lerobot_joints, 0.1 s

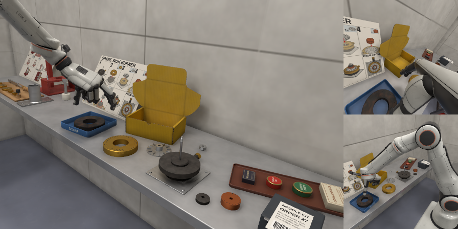R joints -20 20 112 -71 50 116, 667 85 931, 25 11 -96, 46 -89 2, 136, tips 22 -15 175, 33 145 178, 9 149 178, -14 57 88, -30 55 80. Torso joints 509. Camera -5 -717 1285, 80 49 -36, 54 -84 7
{"j1.pos": -19.6, "j2.pos": 20.0, "j3.pos": 111.6, "j4.pos": -70.9, "j5.pos": 50.3, "j6.pos": 116.4, "grip.pos": 100, "thumb_x.pos": 22.0, "thumb_y.pos": -15.2, "thumb_z.pos": 175.4, "index_x.pos": 33.2, "index_y.pos": 144.5, "index_z.pos": 178.4, "middle_x.pos": 9.5, "middle_y.pos": 149.0, "middle_z.pos": 177.7, "ring_x.pos": -13.9, "ring_y.pos": 57.4, "ring_z.pos": 88.0, "little_x.pos": -30.2, "little_y.pos": 55.3, "little_z.pos": 80.2, "t1.pos": 508.7}

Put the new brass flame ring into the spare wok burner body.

{"j1.pos": -15.5, "j2.pos": 18.0, "j3.pos": 114.0, "j4.pos": -71.4, "j5.pos": 51.3, "j6.pos": 116.9, "grip.pos": 100, "thumb_x.pos": 21.0, "thumb_y.pos": -15.2, "thumb_z.pos": 175.4, "index_x.pos": 33.4, "index_y.pos": 148.7, "index_z.pos": 176.4, "middle_x.pos": 9.4, "middle_y.pos": 148.5, "middle_z.pos": 177.6, "ring_x.pos": -14.0, "ring_y.pos": 57.6, "ring_z.pos": 90.1, "little_x.pos": -30.2, "little_y.pos": 56.3, "little_z.pos": 84.2, "t1.pos": 508.8}
